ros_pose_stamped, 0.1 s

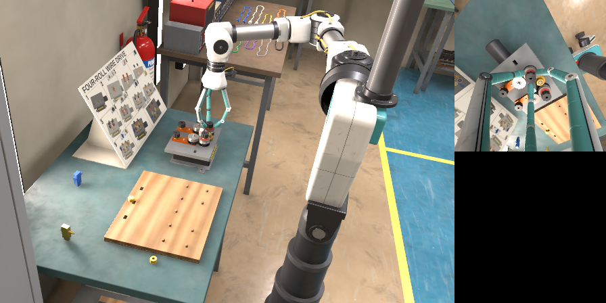R 425 -382 121, -1 1 -100, -48 88 1, 28, tips 0 -20 199, 19 9 200, -16 11 199. Camera 86 879 918, 17 -80 -57, -95 -29 12
pose: {position: {x: 0.4254, y: -0.3819, z: 0.1206}, orientation: {x: 0.247, y: -0.969, z: -0.007, w: 0.001}}
gripper: {position: 0.0278}
thumb: {thumb_x: 0.0000, thumb_y: -0.0200, thumb_z: 0.1990}
index: {index_x: 0.0185, index_y: 0.0094, index_z: 0.1997}
middle: {middle_x: -0.0165, middle_y: 0.0114, middle_z: 0.1991}

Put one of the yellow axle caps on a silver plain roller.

pose: {position: {x: 0.4271, y: -0.3778, z: 0.1359}, orientation: {x: 0.247, y: -0.969, z: -0.007, w: 0.002}}
gripper: {position: 0.0284}
thumb: {thumb_x: 0.0000, thumb_y: -0.0200, thumb_z: 0.1989}
index: {index_x: 0.0188, index_y: 0.0093, index_z: 0.1997}
middle: {middle_x: -0.0174, middle_y: 0.0111, middle_z: 0.1991}
